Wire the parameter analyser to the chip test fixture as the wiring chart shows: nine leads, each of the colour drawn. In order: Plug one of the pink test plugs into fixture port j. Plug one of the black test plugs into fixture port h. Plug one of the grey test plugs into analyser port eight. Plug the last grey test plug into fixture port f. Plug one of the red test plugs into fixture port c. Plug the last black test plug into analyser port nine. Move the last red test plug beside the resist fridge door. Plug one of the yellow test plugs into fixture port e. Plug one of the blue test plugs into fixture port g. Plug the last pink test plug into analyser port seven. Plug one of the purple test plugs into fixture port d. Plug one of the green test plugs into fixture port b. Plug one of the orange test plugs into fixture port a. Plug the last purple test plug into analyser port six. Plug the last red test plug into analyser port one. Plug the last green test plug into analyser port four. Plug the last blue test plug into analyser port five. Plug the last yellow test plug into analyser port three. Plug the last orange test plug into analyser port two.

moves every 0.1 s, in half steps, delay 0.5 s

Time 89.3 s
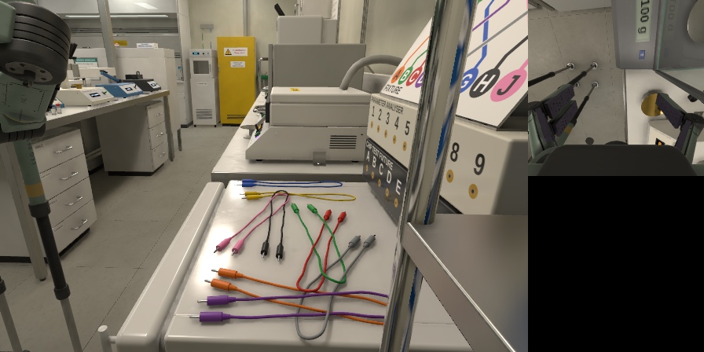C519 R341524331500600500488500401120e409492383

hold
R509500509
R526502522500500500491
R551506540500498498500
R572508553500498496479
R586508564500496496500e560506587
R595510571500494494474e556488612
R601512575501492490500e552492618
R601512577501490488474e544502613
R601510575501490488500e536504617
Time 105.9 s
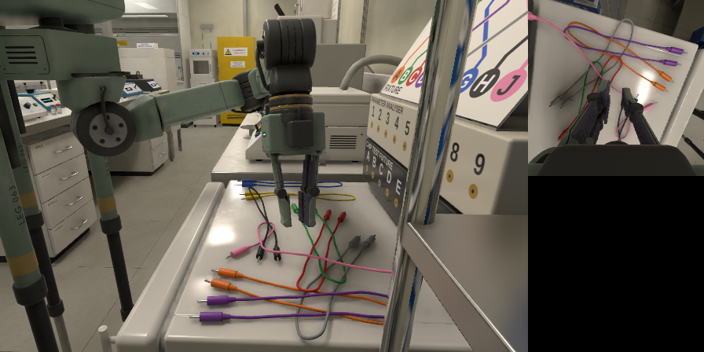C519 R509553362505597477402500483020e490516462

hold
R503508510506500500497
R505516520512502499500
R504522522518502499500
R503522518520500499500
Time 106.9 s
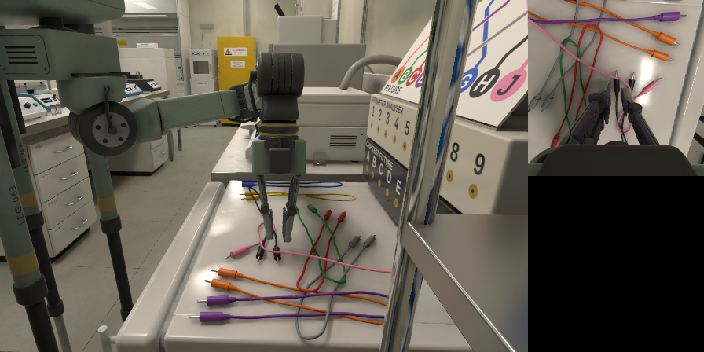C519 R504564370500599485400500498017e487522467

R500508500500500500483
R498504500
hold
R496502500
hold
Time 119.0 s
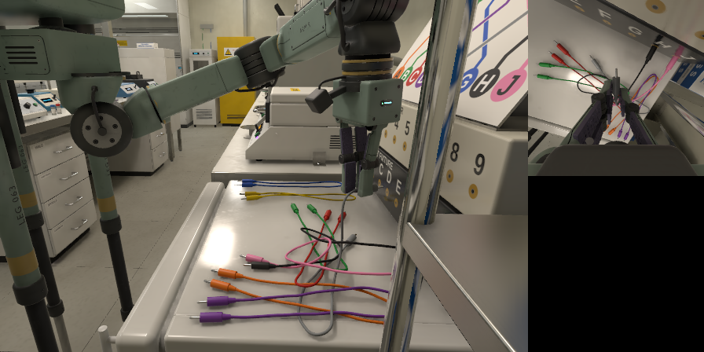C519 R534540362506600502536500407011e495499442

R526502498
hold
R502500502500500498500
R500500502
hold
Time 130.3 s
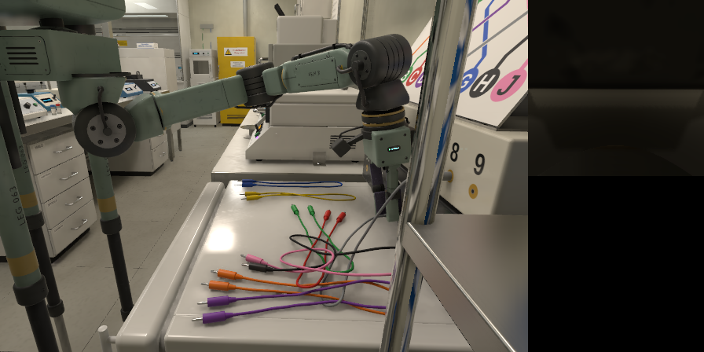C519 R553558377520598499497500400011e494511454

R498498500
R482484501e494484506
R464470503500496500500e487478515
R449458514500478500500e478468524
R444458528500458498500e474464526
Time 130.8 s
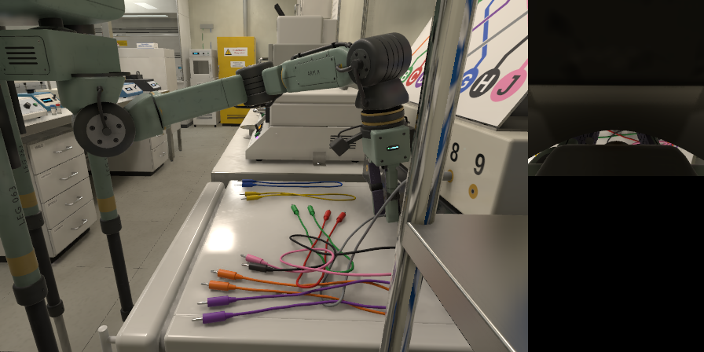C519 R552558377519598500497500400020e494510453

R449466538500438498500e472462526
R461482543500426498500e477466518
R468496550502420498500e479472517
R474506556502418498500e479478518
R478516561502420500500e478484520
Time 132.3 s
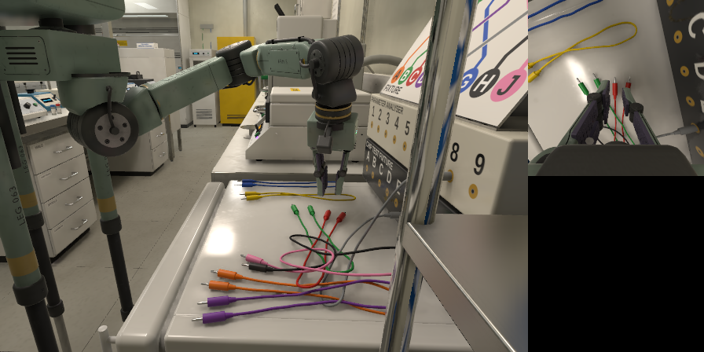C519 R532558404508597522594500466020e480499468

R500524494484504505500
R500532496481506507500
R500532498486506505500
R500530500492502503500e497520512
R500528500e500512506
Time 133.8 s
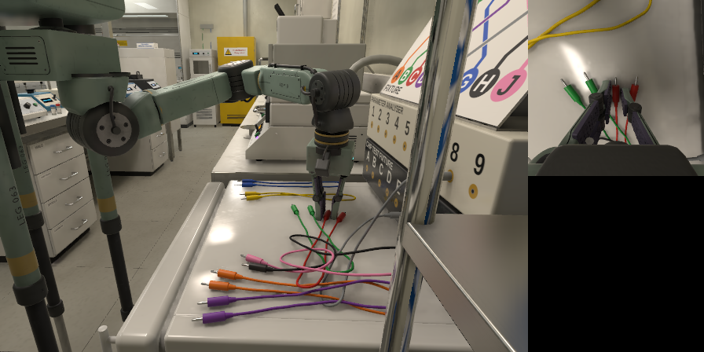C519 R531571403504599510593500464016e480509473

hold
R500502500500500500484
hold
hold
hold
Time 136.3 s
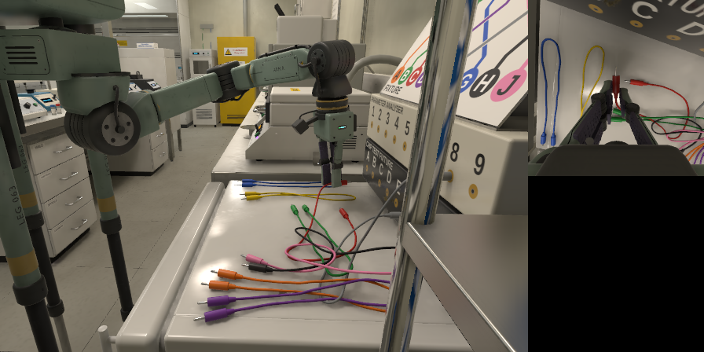C519 R537557416510599502519500402011e471510482

R502500500
hold
hold
hold
hold
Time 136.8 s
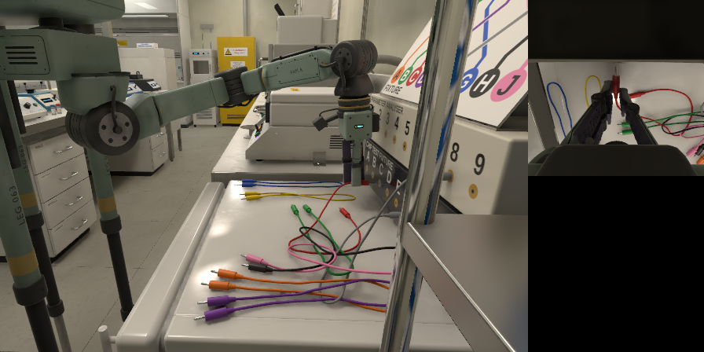C519 R548558417510599500497500400011e477513478

hold
R504500500
R510500499
R514500499
R516500499
R514500499500500494500e500494498
R516500499499500490500
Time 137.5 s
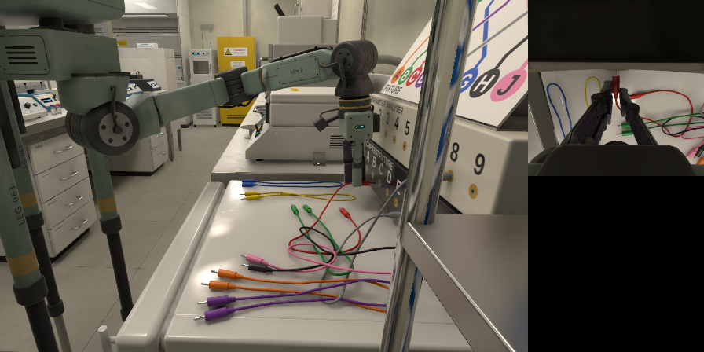C519 R548558417511599500497500400011e477513478

R516500499499500488500
R516498499499500488500
R518498499
R520498499
hold
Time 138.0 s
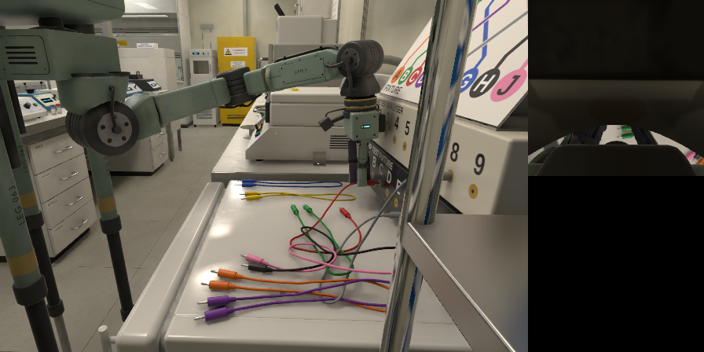C519 R551558417511599500497500400011e478513476

hold
R504500500500502496500
R498500500500502498500
R496500500500500500500
hold
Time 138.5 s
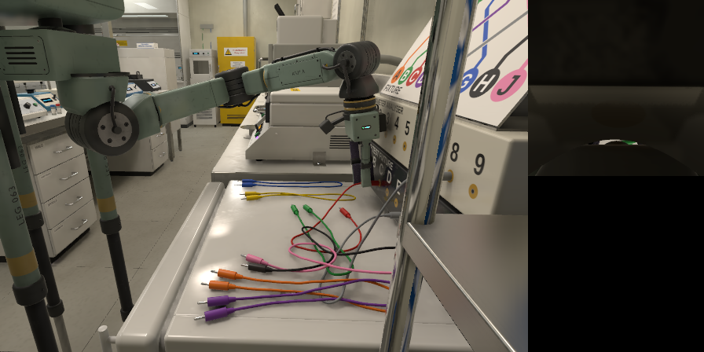C519 R553558416517599499497500400011e478514477

hold
R496500500500500500510
R496500500500500500509
hold
hold
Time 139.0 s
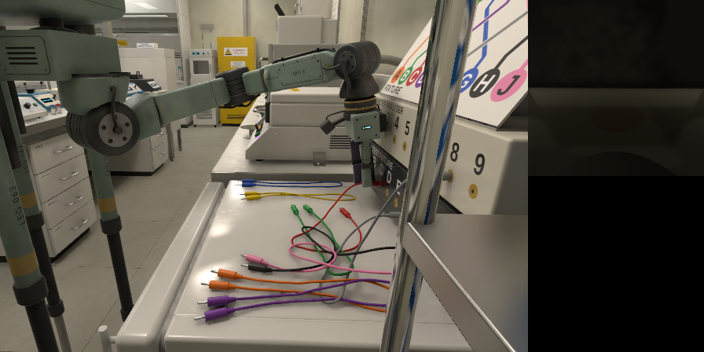C519 R553558417517599499497500400011e477514477

R498498500
R482484499
R462470495500504500500
R447462486500524500500e479480515
R442466474500548500500
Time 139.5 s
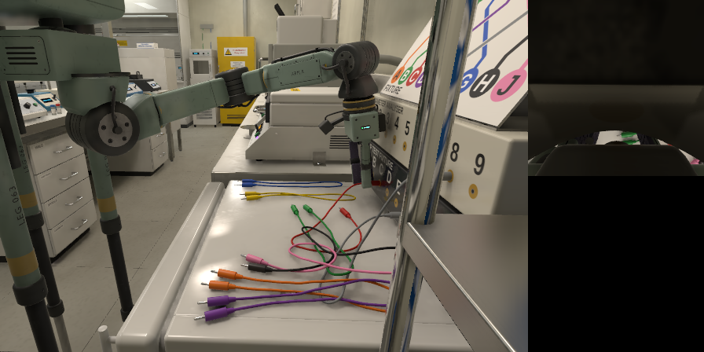C519 R553558416517599499497500400020e477514477

R448474470500566500500
R456484469500576502500
R462492469500582502500e502516502
R466494467500582500500e504516500
R464494465500582500500e510518495
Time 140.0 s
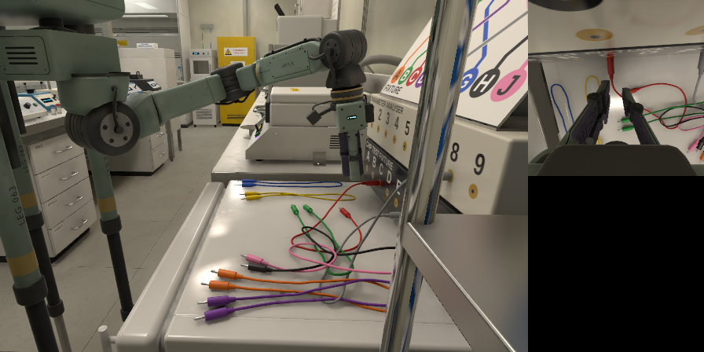C519 R546553415517598498491500400020e474511480

R463496463500582500500e515526493
R463498461500580502500e519522487
R461500459500580502500e521512482
R457500455500582502500e515488483
R457502453498582500500e515488483
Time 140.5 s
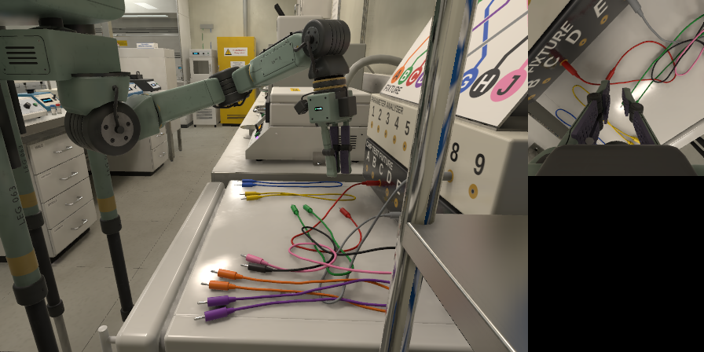C519 R534548406512598487426501433020e473514482

R457502451498582500500e524498476
R457506451500582502500e524490474
R460506449500580502500e526484468
R458506449500580500500e527480464
R458508449498580500500e527482462
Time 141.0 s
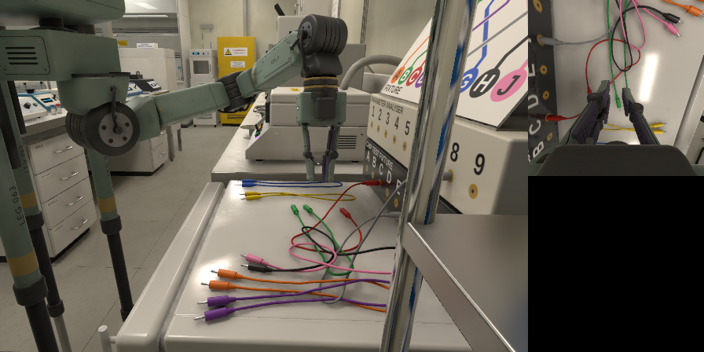C519 R523548395500599483400500500020e477517478

R458510449498580500500e531492456
R460512449500580502500e532484450
R460514449500582502500e532484446
R460516449500580502500e532492444
R456520445498578500500e528484440
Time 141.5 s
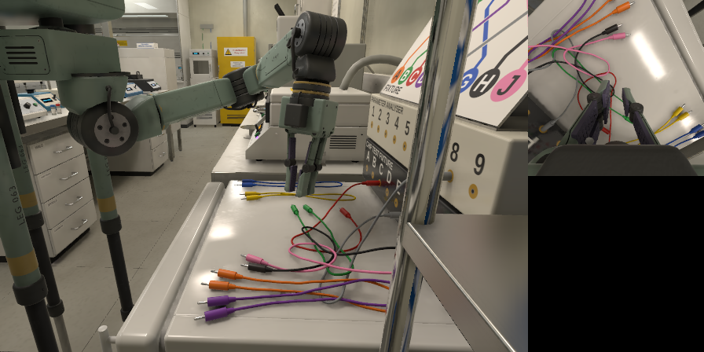C519 R513549384489598486421500562020e483514471

R458526443500568500500e526484440
R460530443500556500500e529500438
R469534456500536500500e523514454
R482532473498514500500
R491520489
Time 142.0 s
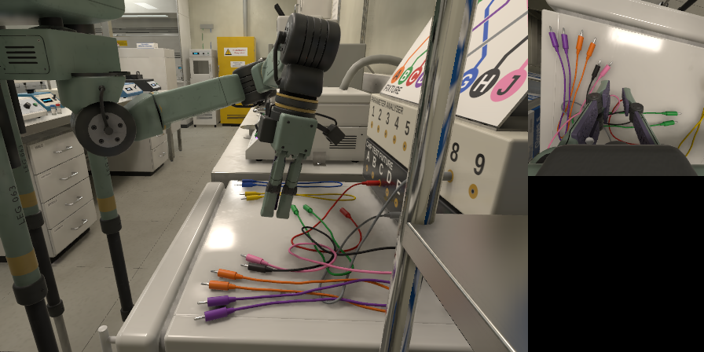C519 R502552370481598497483500599020e492511458

R496506498
R500500500500500500500
hold
R498500500500500500496
R486506503498498498500
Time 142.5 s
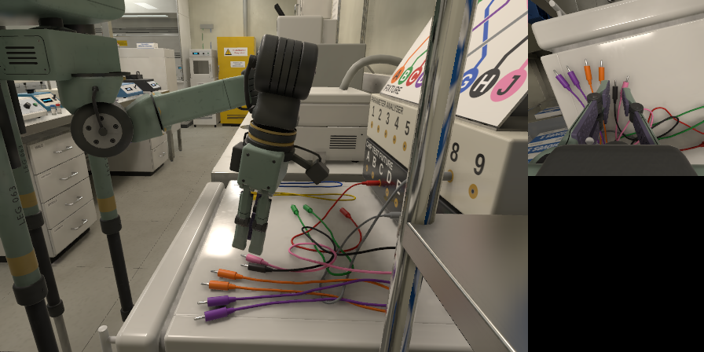C519 R493561358482598505525500597020e498511444

R474512504498498494500
R471516506497498486500
R476520504495498482500
R484526503495498484500e493492516
R492530503497498490500
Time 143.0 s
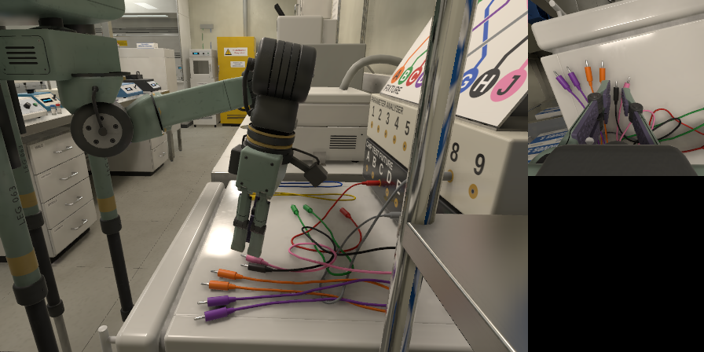C519 R493561358482598505525500597017e498511444

R496526502
R498522500
R500514500
R500510500500500500511
R502504504
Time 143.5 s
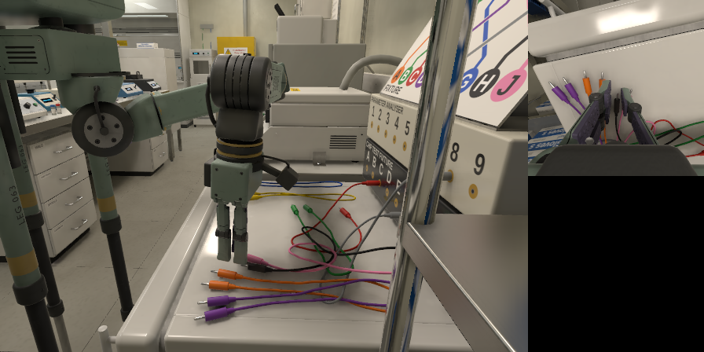C519 R487567359494600501523500597016e496511448

R503502508
R501500508
R500500504500500500489
R498500498
R501500492
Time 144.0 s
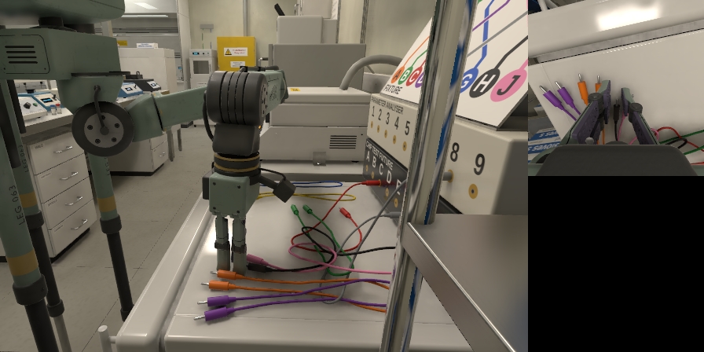C519 R487571359495600501522500597020e497513448

R511502491
R523502492
R527500494e501494492
R527502494e501494492
R525502494e502502494
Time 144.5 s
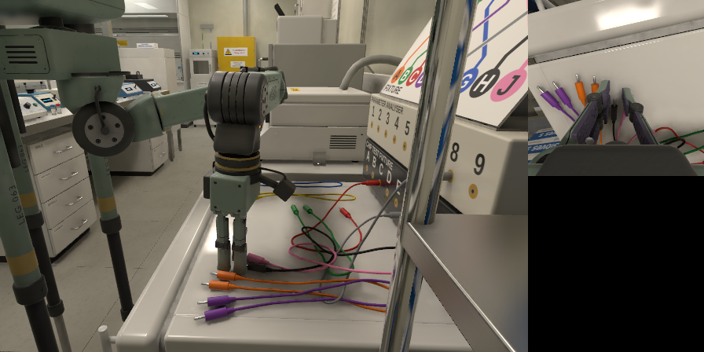C519 R487571360495600501522500597020e496513450

R524502496e502504494
R522502496
R522502496
R518502495
R516502497
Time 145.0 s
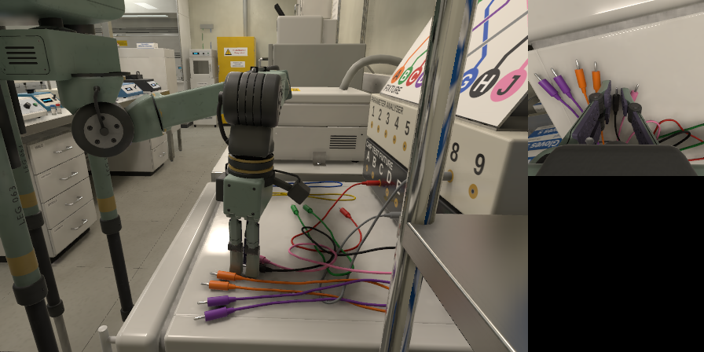C519 R492571358495600501523500597016e497512448

R512502497
R510502497
hold
hold
hold
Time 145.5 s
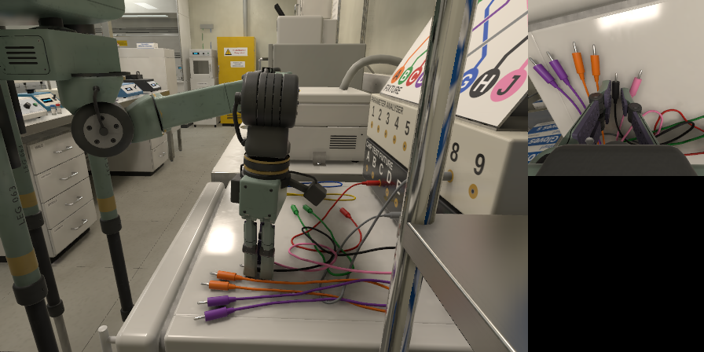C519 R497571357495600501523500597016e497513446

R500502500502500500484
hold
hold
hold
hold
hold
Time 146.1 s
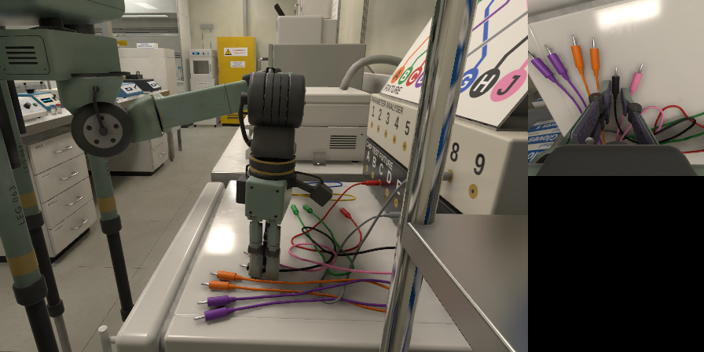C519 R499571356495600501522500597016e498514446

hold
hold
R480494501
R454482501
R426468499e496476500
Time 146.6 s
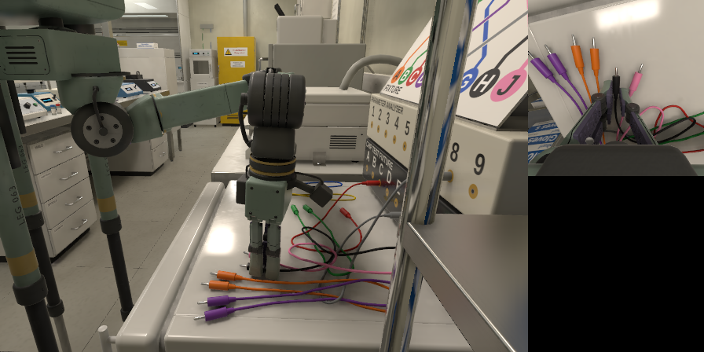C519 R499571356495600501523500597011e498514445

R408456497e494462496
R398448497500492502500e493454487
R396440492500482502500e493450481
R413436490500460502500e488440477
R437438487500438502500e491456479
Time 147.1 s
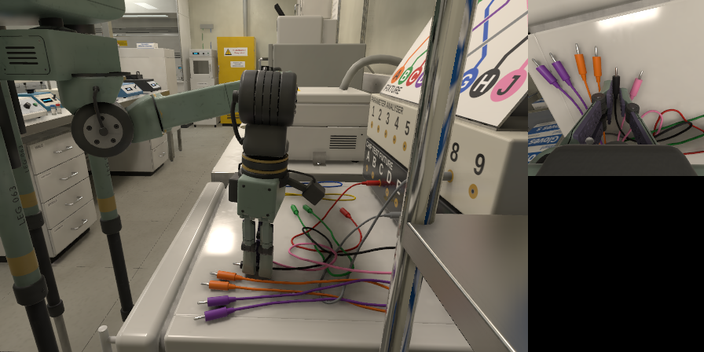C519 R495570356495600502522500597011e498513446

R467450488500426504500e495476488
R487460487500422502500e499488490
R503466488500420502500e498492496
R513470487500422500500e500496496
R523472488500420500500e498494498
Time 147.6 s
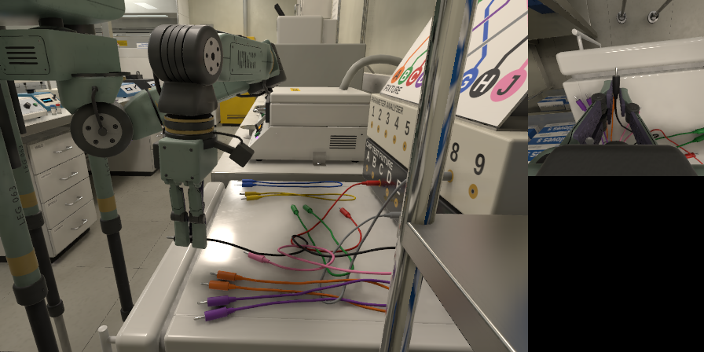C519 R470556355496600500508500600011e495500442

R529474486500422500500e500496496
R535476487500422500500e500496496
R543476485500422500500e496488498
R549478486500422500500e500496494
R553480486500422500500e496490496
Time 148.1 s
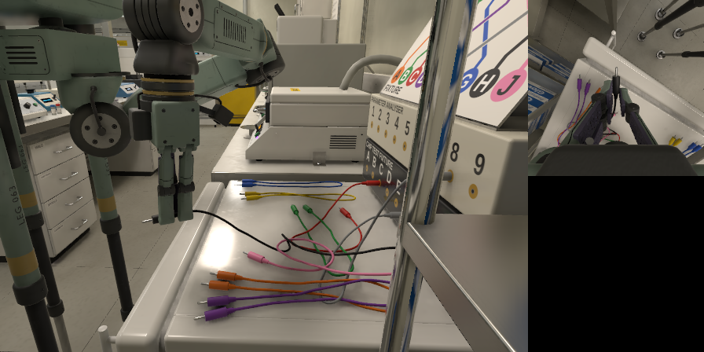C519 R467546352495600497449500586011e495496440

R557482486500424498500e498492494
R563482487500422498500e501496490
R565484487500424498500e499488490
R569486487500422500500e501492488
R569486487498422498500e503498482
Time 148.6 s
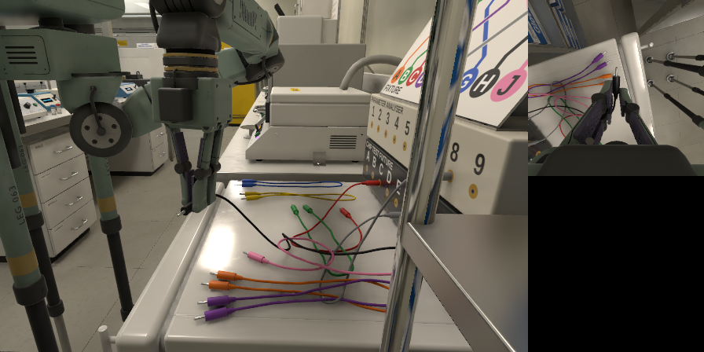C519 R477539348498600495403499525011e494494439

R569490487498424498500
R571490487500424498500
R575488487500422498500e502490474
R579490486500426498500e508504469
R585492486500428500500
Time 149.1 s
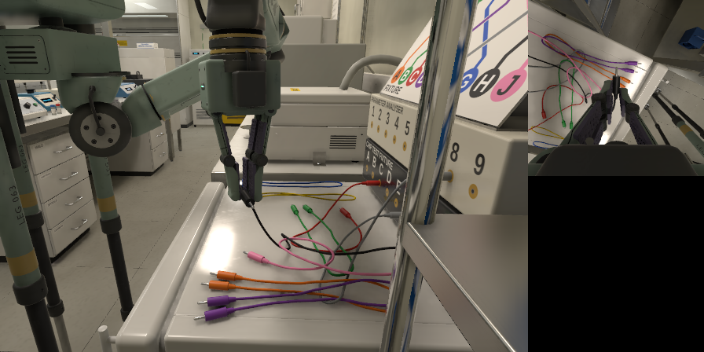C519 R494534345502600495410500457011e494492436

R599494485500434500500
R609492484500444498500
R607496486500466496500e506502446
R595498487498486496500e506504450
R575500491e505506460
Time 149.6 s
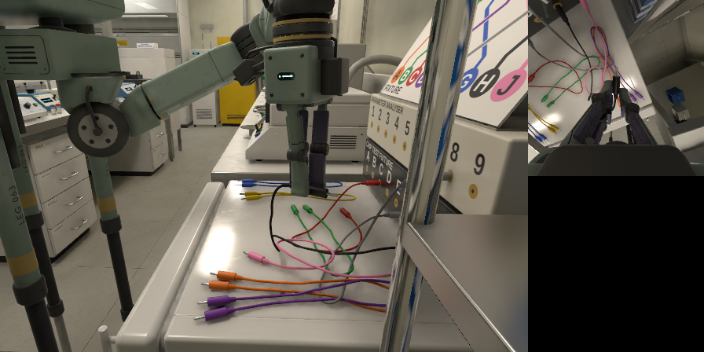C519 R513531341505600498457500410011e495491429

R550502496500500498500
R524502498
hold
R500500500
hold
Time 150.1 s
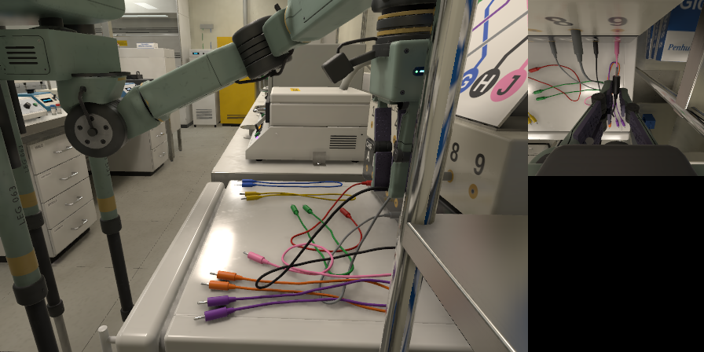C519 R539530338505600500497500400011e497492416

R502500500
R506500500
R512500501
R514500499
R516500499
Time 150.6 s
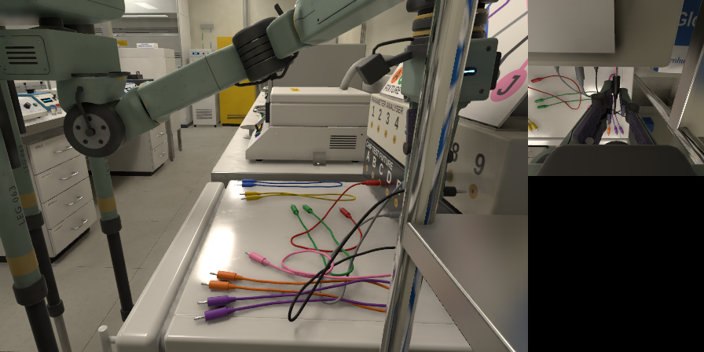C519 R546530337506600500497500400011e497493412

R514500499
R516500497
R518500497
R516500497
R518500499498502498500
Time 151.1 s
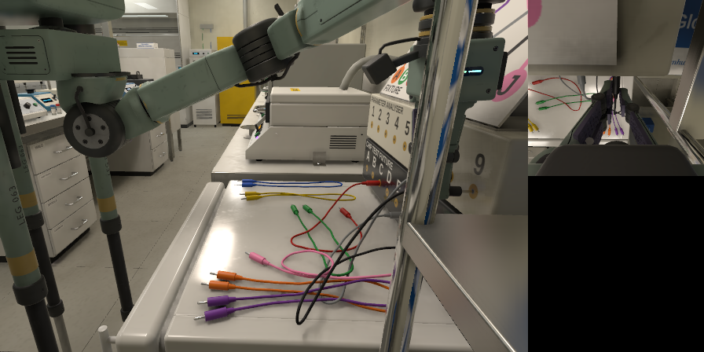C519 R548530337506600500497500400011e498494410

R518500499
R514500499
hold
R504500498
R498500500
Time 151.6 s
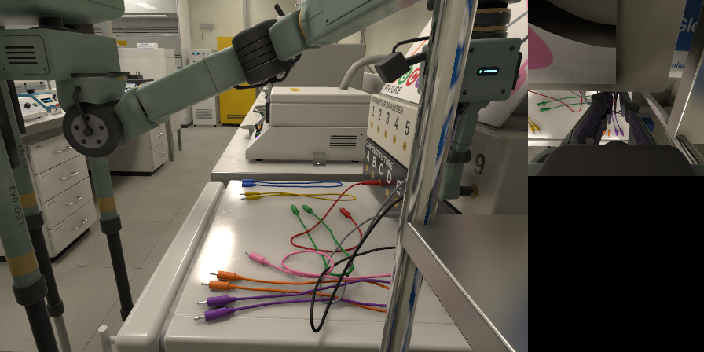C519 R550530337504600501497501400011e498494407

R496500500
hold
hold
R498500500500500500510
hold
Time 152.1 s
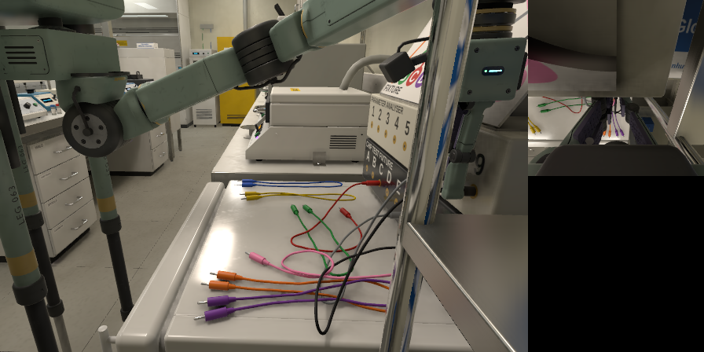C519 R551530337505600500497500400011e498495407

hold
hold
R496498500
R480490501
R460482505500498500500e492480525
